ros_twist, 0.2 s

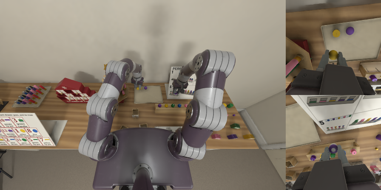R 453 -270 156, 0 0 -100, 0 -100 0, 28. L 538 42 101, -1 0 -100, -26 -96 1, 29. Base. Head 0 57. Camera 17 -2 788, 54 0 -84, 0 -100 0

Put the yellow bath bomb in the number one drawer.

right_twist: {linear: {x: 0.003, y: -0.002, z: -0.002}, angular: {x: 0.00, y: 0.01, z: 0.00}}
right_gripper: {position: 0.000}
left_twist: {linear: {x: 0.005, y: -0.002, z: -0.002}, angular: {x: 0.01, y: 0.01, z: 0.00}}
left_gripper: {position: 0.000}
cmd_vel: {linear: {x: -0.114, y: 0.019}, angular: {z: 0.00}}
head: {pan: 0.00, tilt: 0.00}
